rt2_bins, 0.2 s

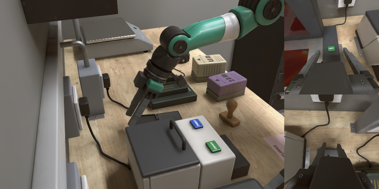R 547 -207 57, 50 -5 -87, -10 -100 0, 37. L 433 199 88, 72 0 -70, 0 -100 0, 80. Camera 655 359 494, -21 -82 -53, -96 27 -4

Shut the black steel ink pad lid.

0 129 128 118 128 128 128 137 128 128 128 128 128 128 0
